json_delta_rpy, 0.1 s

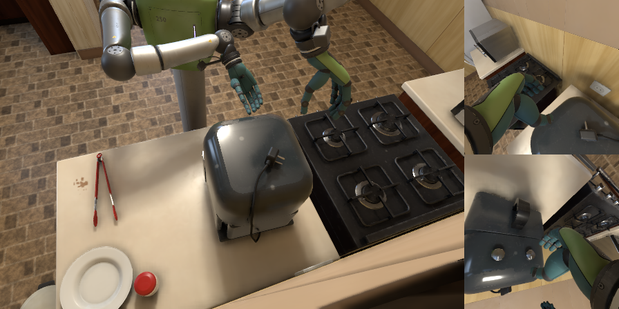R 380 271 245, 95 32 1, -15 45 -88, 55, tips 15 12 125, 22 82 126, 4 82 126, -12 82 121, -27 85 109. L 542 433 426, 39 -7 -92, 2 -100 9, 61, tips 15 -9 125, 21 -85 125, 4 -84 125, -13 -85 122, -28 -87 109. Camera 954 230 876, -52 1 -86, -8 100 6

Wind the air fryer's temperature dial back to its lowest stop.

{"right": {"position": {"x": -3.4, "y": -2.8, "z": 1.4}}}
